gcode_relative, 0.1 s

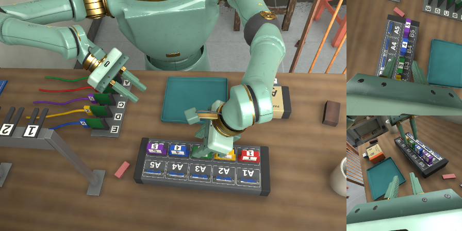R 563 -89 132, 43 70 -57, 85 -52 -1, 30. L 717 60 102, -10 -47 -87, -98 21 0, 42. Camera 1034 50 724, -55 -7 -83, 4 99 -11

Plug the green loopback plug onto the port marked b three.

T1 G91 G1 X0.2 Y-0.5 Z0.5 A0.0 B0.0 C0.0 S50.0
T2 G91 G1 X-16.5 Y7.2 Z10.9 A0.0 B0.0 C0.0 S50.5
